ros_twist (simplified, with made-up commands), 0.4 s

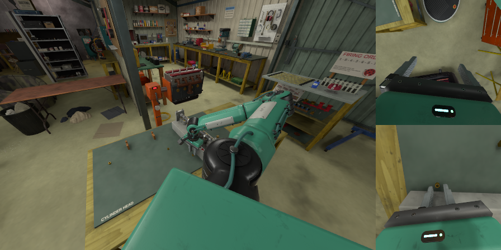R 271 -561 49, 0 0 -100, 95 -31 0, 27. L 377 297 575, -1 0 -100, -57 82 0, 110. Base. Head -66 38. Camera 88 -79 669, 32 -71 -62, -91 -41 0

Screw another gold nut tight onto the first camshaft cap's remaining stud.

right_twist: {linear: {x: -0.003, y: 0.002, z: -0.012}, angular: {x: -0.01, y: 0.00, z: 0.01}}
right_gripper: {position: 0.027}
left_twist: {linear: {x: 0.000, y: 0.000, z: 0.000}, angular: {x: 0.00, y: 0.00, z: 0.00}}
left_gripper: {position: 0.110}
cmd_vel: {linear: {x: 0.000, y: 0.000}, angular: {z: 0.000}}
head: {pan: 0.00, tilt: 0.00}
